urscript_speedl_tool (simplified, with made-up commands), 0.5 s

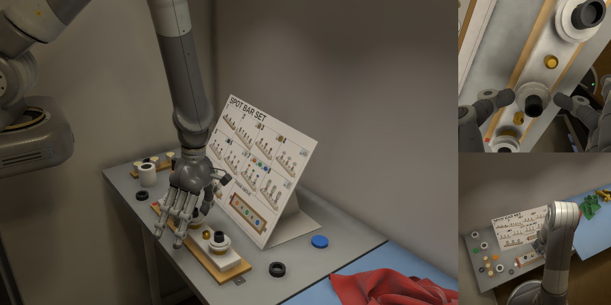R -99 604 843, -4 100 -3, -54 -4 -84, 56, tips 0 -41 167, 30 105 172, 0 38 166, -30 110 169. Camera 664, -1 45 90, 100 2 0

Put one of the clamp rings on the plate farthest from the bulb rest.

speedl(in_tool([0.000, 0.000, -0.010, 0.00, 0.00, 0.00]), a=5)
rq_move(158)
set_thumb([0.000, 0.000, -0.004])
set_index([0.000, 0.024, -0.019])
set_middle([0.000, 0.000, 0.000])
set_ring([0.000, 0.013, -0.011])
